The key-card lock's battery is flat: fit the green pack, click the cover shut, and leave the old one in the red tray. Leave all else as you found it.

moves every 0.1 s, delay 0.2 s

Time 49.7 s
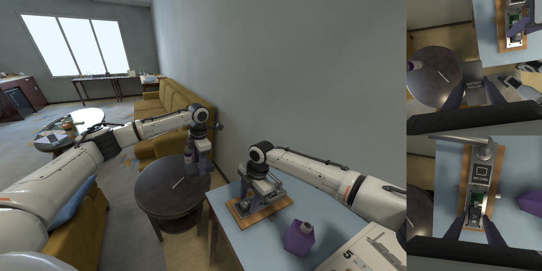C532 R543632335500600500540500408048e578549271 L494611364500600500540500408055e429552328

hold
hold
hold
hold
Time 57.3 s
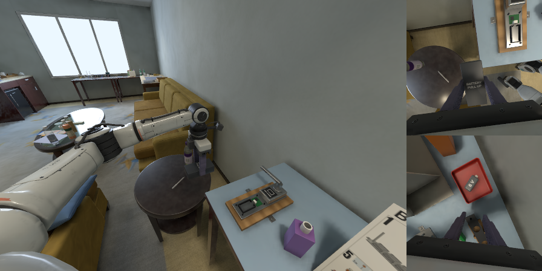C532 R684621187500600501600500491050e616543157 L494611364500600500540500408055e429552328

R468494460499469500500
R464497470500473500500
R467503479500478500500
R478514488500486500500e481504484
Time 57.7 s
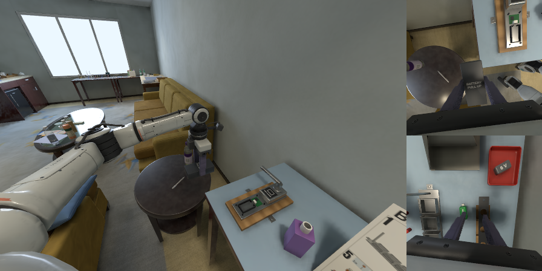C532 R672619169500600500594500535050e602544141 L494611364500600500540500408055e429552328

R489523494500493501500e491508494
R496520498e499506500
R499513499
R500506500
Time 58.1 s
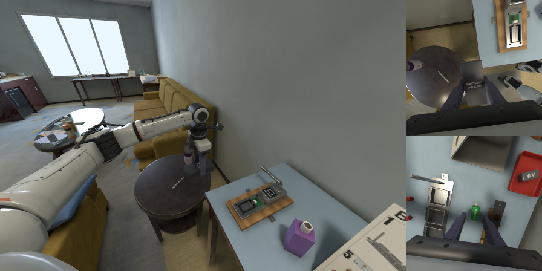C532 R666627165500600500588500548050e597547137 L494611364500600500540500408055e429552328

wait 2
R500500500
R500501500
R503507499
R506514498
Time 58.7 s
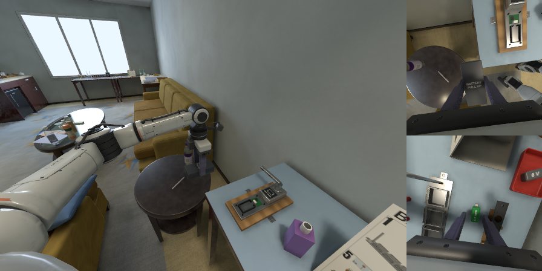C532 R666629165500600500588500548050e597547137 L494612364500600500540500408055e429552328

R505519498
R503520499
R501516499
R500511500
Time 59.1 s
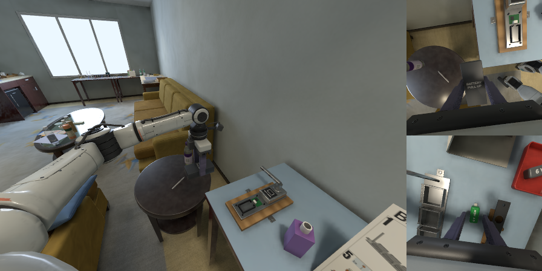C532 R667635164499600500588500548050e600548140 L494612364500600500540500408055e429552328

hold
R500501500
hold
R500500500500499500460
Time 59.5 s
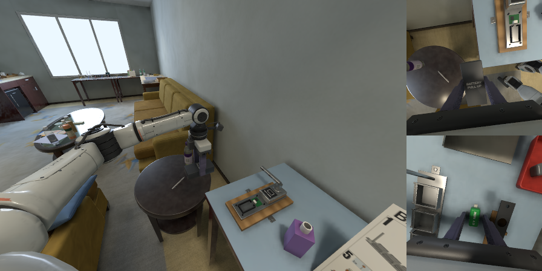C532 R668639164500600500588500548050e601548140 L494612364500600500540500408055e429552328

R500500500500499500460
R500500500500500500460
hold
R500500500500500500460
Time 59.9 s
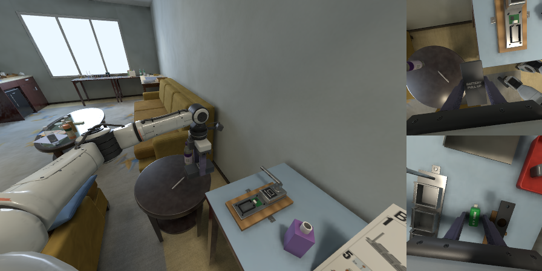C532 R668639164500600500587500548040e600548140 L494612364500600500540500408055e429552328

hold
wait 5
R500489500
R500475500
R499459500
